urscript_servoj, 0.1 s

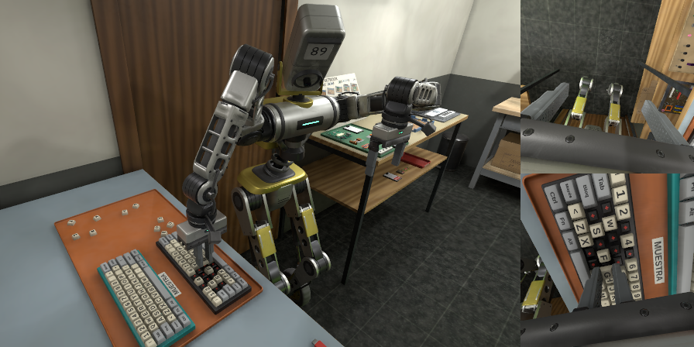R joints 143 17 132 117 35 31 -85, 273 -481 50, 0 0 -100, 11 -99 0, 17. L joints 111 16 -84 91 -69 101 -102, 398 14 243, 0 0 -100, 0 -100 0, 110. Torso joints 379. Base. Camera 822 -720 619, -71 52 -47, 57 82 4
servoj([2.4884, 0.2956, 2.3047, 2.0338, 0.6123, 0.5378, -1.4896]) # right
rq_move(216) # right
servoj([1.9336, 0.2778, -1.4596, 1.5847, -1.2125, 1.7667, -1.7771]) # left
rq_move(0) # left
set_torso([0.379])
set_base([0.000, 0.000, 0.0000])

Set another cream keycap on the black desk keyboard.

servoj([2.4824, 0.3091, 2.3137, 2.0306, 0.6127, 0.5266, -1.4952]) # right
rq_move(230) # right
set_base([0.000, 0.000, -0.0001])
